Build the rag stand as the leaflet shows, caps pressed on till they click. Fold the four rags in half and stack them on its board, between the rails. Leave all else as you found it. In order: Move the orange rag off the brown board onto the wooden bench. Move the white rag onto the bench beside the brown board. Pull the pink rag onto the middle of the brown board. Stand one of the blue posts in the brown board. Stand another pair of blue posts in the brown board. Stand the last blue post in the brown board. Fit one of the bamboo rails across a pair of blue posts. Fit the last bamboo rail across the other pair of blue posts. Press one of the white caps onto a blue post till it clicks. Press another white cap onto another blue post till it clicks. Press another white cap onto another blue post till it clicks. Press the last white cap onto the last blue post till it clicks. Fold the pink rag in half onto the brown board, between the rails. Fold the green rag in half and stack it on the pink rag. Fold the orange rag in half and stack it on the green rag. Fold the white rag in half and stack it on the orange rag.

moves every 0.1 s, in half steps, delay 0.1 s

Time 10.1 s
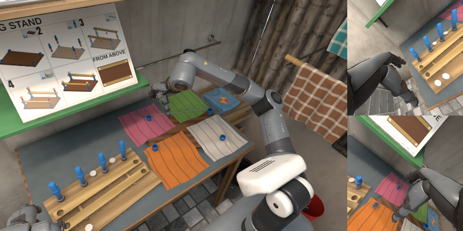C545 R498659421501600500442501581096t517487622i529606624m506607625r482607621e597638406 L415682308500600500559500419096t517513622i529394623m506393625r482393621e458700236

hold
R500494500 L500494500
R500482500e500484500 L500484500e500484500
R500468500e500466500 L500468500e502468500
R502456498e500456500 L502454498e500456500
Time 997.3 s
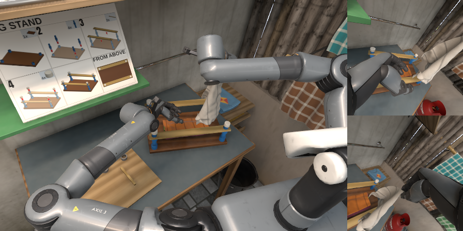C545 R553623425517598512563480575000t515542624i524552625m506551625r487548621e618583377 L516664411586551500513480403041t517482624i526425625m506425625r485425621e440635304

L502500500
hold
hold
hold
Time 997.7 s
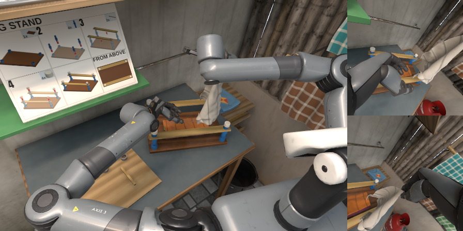C545 R553623425517598512563480575000t515542624i524552625m506551625r487548620e618583377 L517664411586551500513480403041t517482624i526425625m506425625r485425621e440635304

hold
hold
hold
hold
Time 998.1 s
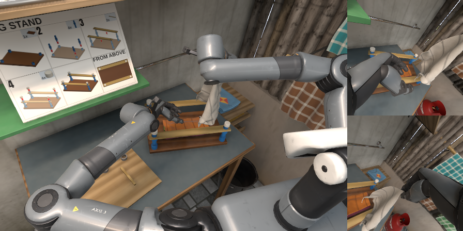C545 R553623425517598512563479575000t515542624i524552625m506551625r487548620e618583377 L517664411586551500513480403041t517482624i526425625m506425625r485425621e440635304

hold
hold
hold
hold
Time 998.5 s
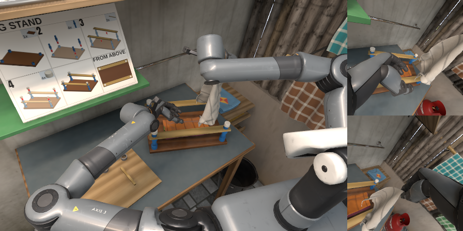C545 R553623425517598512563480575000t515542624i524552625m506551625r487548620e618583377 L517664411586551500513480403041t517482624i526425625m506425625r485425621e440635304

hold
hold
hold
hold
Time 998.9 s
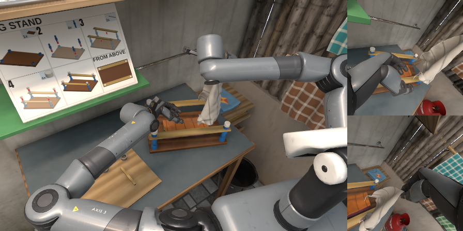C545 R553623425517598512563480575000t515542624i524552625m506551625r487548620e618583377 L517664411586551500513480403041t517482624i526425625m506425625r485425621e440635304

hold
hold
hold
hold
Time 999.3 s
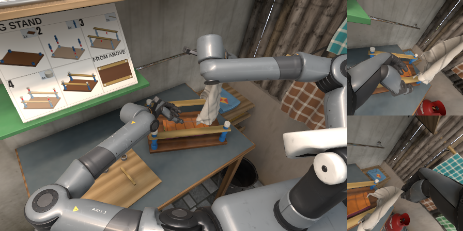C545 R553623425517598512563480575000t515542624i524552625m506551625r487548620e618583377 L517664411586551500513480403041t517482624i526425625m506425625r485425621e440635304

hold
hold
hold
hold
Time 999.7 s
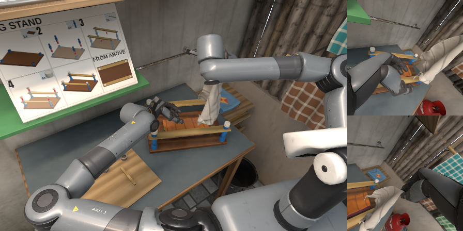C545 R553623425517598512563480575000t515542624i524552625m506551625r487548620e618583377 L517664411586551500513480403041t517482624i526425625m506425625r485425621e440635304

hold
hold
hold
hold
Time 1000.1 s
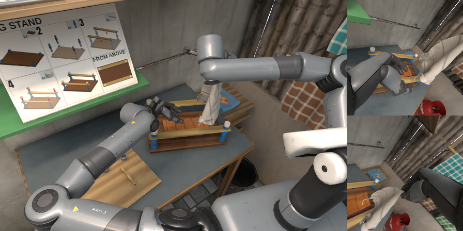C545 R553623425517598512563480575000t515542624i524552625m506551625r487548621e618583377 L517664411586551500513480403041t517482624i526425625m506425625r485425621e440635304

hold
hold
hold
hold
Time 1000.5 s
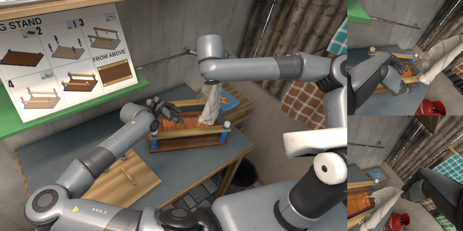C545 R553623425517598512563480575000t515542624i524552625m506551625r487548620e618583377 L517664411586551500513480403041t517482624i526425625m506425625r485425621e440635304

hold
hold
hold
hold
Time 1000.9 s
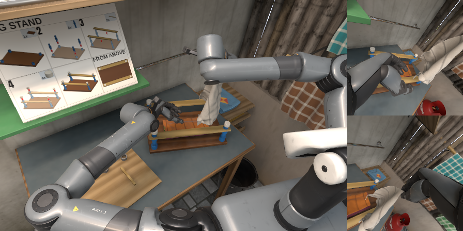C545 R553623425517598512563480575000t515542624i524552625m506551625r487548620e618583377 L517664411586551500513480403041t517482624i526425625m506425625r485425621e440635304

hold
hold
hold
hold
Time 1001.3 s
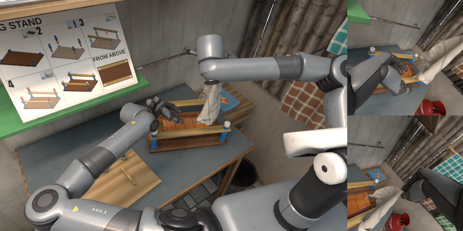C545 R553623425517598512563480575000t515542624i524552625m506551625r487548620e618583377 L517664411586551500513480403041t517482624i526425625m506425625r485425621e440635304

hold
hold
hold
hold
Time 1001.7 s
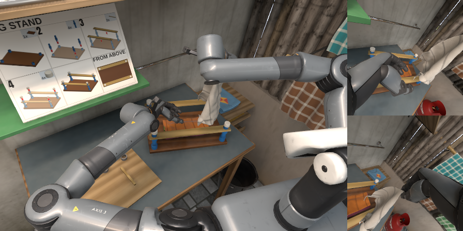C545 R553623425517598512563480575000t515542624i524552625m506551625r487548620e618583377 L517664411586551500513480403041t517482624i526425625m506425625r485425621e440635304

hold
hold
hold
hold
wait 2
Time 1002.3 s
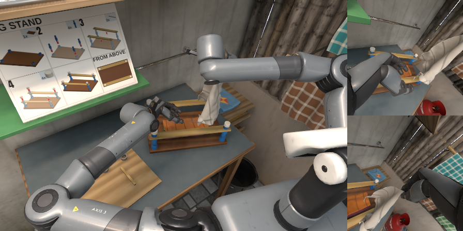C545 R553623425517598512563480575000t515542624i524552625m506551625r487548620e618583377 L517664411586551500513480403041t517482624i526425625m506425625r485425621e440635304

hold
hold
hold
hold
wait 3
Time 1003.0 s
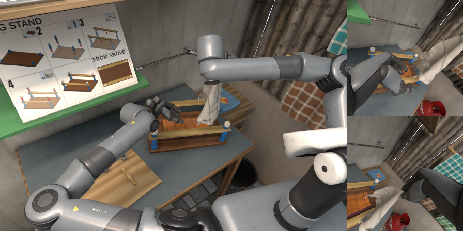C545 R553623425517598512563480575000t515542624i524552625m506551625r487548620e618583377 L517664411586551500513480403041t517482624i526425625m506425625r485425621e440635304

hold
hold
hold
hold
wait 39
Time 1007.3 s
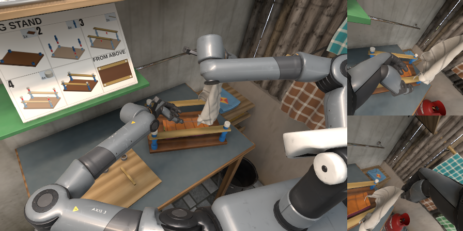C545 R553623425517598512563480575000t515542624i524552625m506551625r487548620e618583377 L517664411586551500513480403041t517482624i526425625m506425625r485425621e440635304

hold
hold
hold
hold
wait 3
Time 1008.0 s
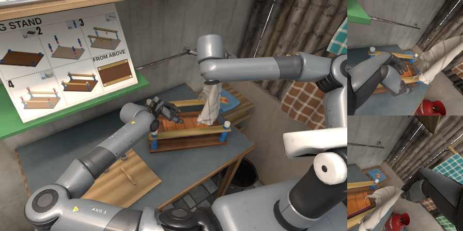C545 R553623425517598512563480575000t515542624i524552625m506551625r487548620e618583377 L517664411586551500513480403041t517482624i526425625m506425625r485425621e440635304

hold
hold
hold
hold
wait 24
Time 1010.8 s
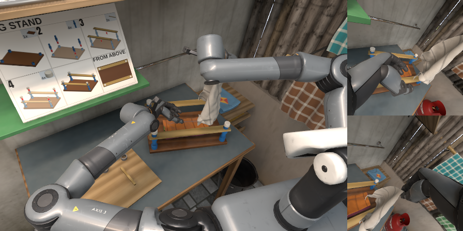C545 R553623425517598512563480575000t515542624i524552625m506551625r487548620e618583377 L517664411586551500513480403041t517482624i526425625m506425625r485425621e440635304

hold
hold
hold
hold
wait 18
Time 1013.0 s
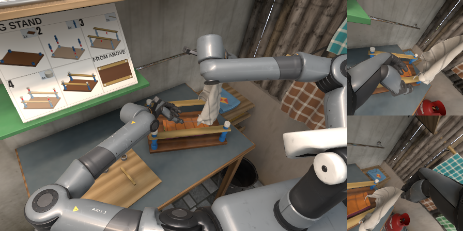C545 R553623425517598512563480575000t515542624i524552625m506551625r487548620e618583377 L517664411586551500513480403041t517482624i526425625m506425625r485425621e440635304

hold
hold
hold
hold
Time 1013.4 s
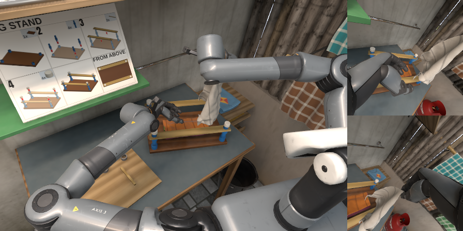C545 R553623425517598512563480575000t515542624i524552625m506551625r487548620e618583377 L517664411586551500513480403041t517482624i526425625m506425625r485425621e440635304

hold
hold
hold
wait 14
L502498504500496502500t500502500i500498500m500498500r500498500
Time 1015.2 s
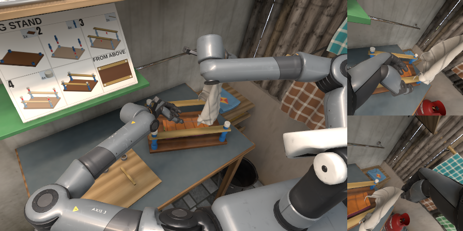C545 R553623425517598512563480575000t515542624i524552625m506551625r487548620e618583377 L517664411586551500513480403041t517482624i526425625m506425625r485425621e440635304

L505496508502492504500
L509492513502488506500
L513488519502484506500
L515488519504482504500
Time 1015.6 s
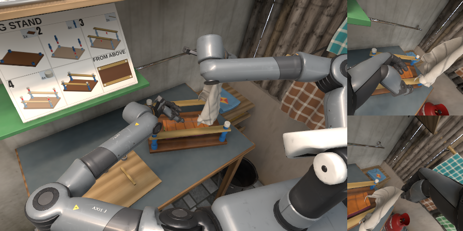C545 R553623425517598512563479575000t515542624i524552625m506551625r487548620e618583377 L517664413584553505518481404044t517483624i526423625m506423625r485423621e440635305

L515488519504482504500
R500500500 L513492519504482504500
L513492519506482504500
L513492517506482502500
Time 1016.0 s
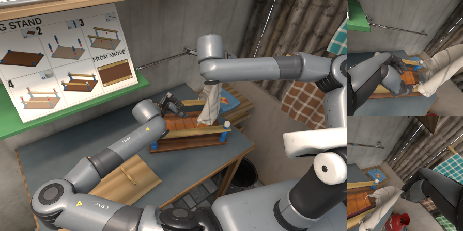C545 R553623425517598512563479575000t515542624i524552625m506551625r487548620e618583377 L520661418581556518532484407044t517484624i526423625m506423625r485423621e441637308

L515492517508484500500
L515494515510484499500
L515494515510484497500
L515494513510484497500e513536513
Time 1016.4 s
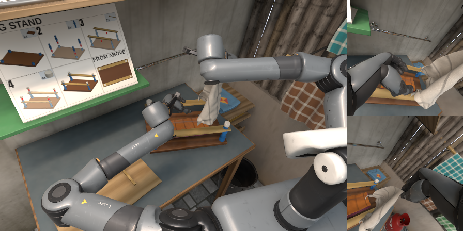C545 R553623425517598512563480575000t515542624i524552625m506551625r487548620e618583377 L523660422577555531544489411044t517484624i526423625m506423625r485423621e443644312

L513496513510484497500e515534515
L515496511510484495500
L515498511510484495500
L513496513510486495500
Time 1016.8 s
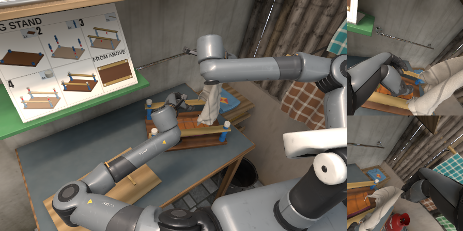C545 R553623425517598512563480575000t515542624i524552625m506551625r487548620e618583377 L526658425574550544554494416044t517484624i526423625m506423625r485423621e447652315

L513498513510486495500
L513498511510486497500
L511498509508488497500
L508498506506492496500
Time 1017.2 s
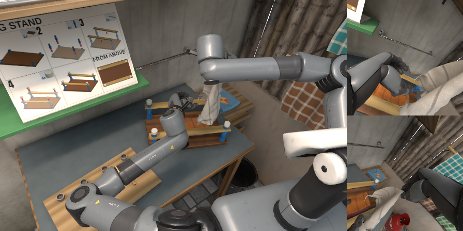C545 R553623425517598512563480575000t515542624i524552625m506551625r487548621e618583377 L528657428570544556563499422044t517484624i526423625m506423625r485423621e452661318

L506498504504494498500
hold
L502500500
hold
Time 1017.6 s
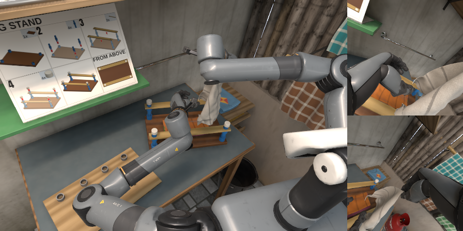C545 R553623425517598512563480575000t515542624i524552625m506551625r487548620e618583377 L530657430568541561567500425044t517484624i526423625m506423625r485423621e454664319

hold
hold
hold
hold
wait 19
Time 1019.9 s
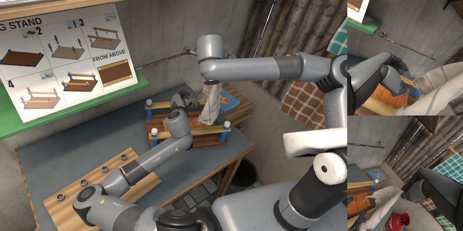C545 R553623425517598512563480575000t515542624i524552625m506551625r487548620e618583377 L530657430568541561567500425044t517484624i526423625m506423625r485423621e454664320

hold
hold
hold
hold
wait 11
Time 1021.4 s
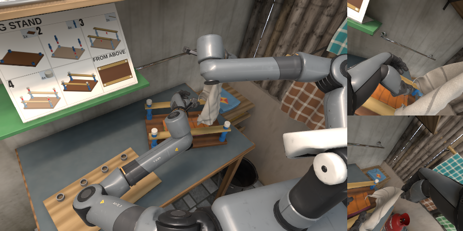C545 R553623425517598512563480575000t515542624i524552625m506551625r487548620e618583377 L530657430568541561567500425044t517484624i526423625m506423625r485423621e454664320

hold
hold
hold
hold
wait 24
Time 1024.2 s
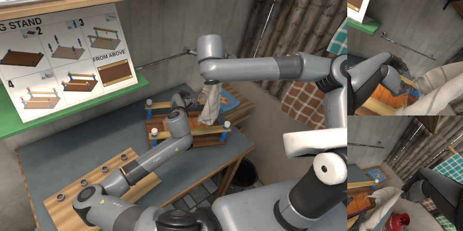C545 R553623425517598512563480575000t515542624i524552625m506551625r487548620e618583377 L530657430568541561567500425044t517484624i526423625m506423625r485423621e454664320

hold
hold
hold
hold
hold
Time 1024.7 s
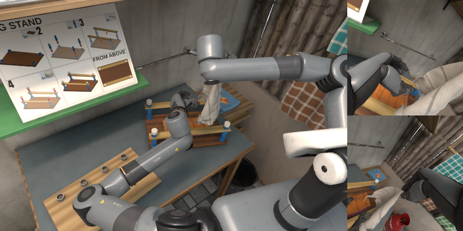C545 R553623425517598512563480575000t515542624i524552625m506551625r487548620e618583377 L530657430568541561567500425044t517484624i526423625m506423625r485423621e454664320

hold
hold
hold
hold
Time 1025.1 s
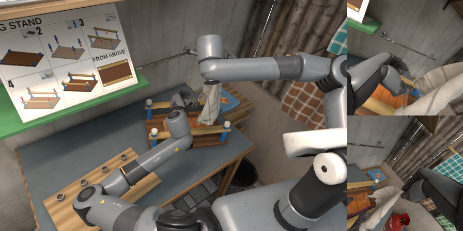C545 R553623425517598512563480575000t515542624i524552625m506551625r487548620e618583377 L530657430568541561567500425044t517484624i526423625m506423625r485423621e454664320

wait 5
L504500504t500497500i500502500m500502500r500502500
L509502509t500496500m500501500r500504500
L513504513t500487498i499507499m500503499
L517506517t500499500i500501500m500501500
L519506517t500491498i500506499m500504499
